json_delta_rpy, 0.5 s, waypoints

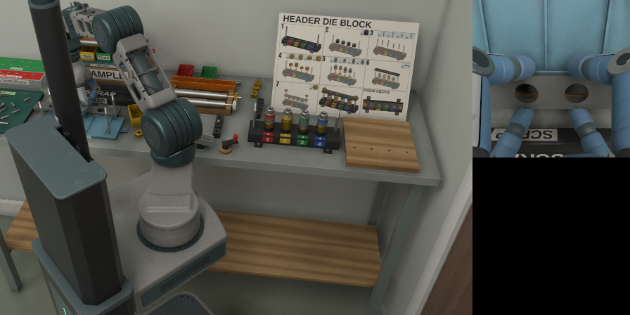R 124 584 26, -8 -8 -99, 2 100 -8, 55, tips 0 -35 156, 35 0 156, 0 40 157, -40 0 157. Base. Camera -379 -703 963, 51 56 -65, 76 -65 3

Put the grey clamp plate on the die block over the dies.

{"arm": {"position": {"x": 5.9, "y": 5.9, "z": 26.6}, "rotation": {"roll": 2.8, "pitch": -3.3, "yaw": -0.1}, "grip": 0.25, "thumb": {"thumb_x": 0.0, "thumb_y": 20.0, "thumb_z": -8.2}, "index": {"index_x": -31.7, "index_y": 0.0, "index_z": -15.1}, "middle": {"middle_x": 0.0, "middle_y": -32.1, "middle_z": -13.8}, "ring": {"ring_x": 32.2, "ring_y": 0.0, "ring_z": -13.8}}}
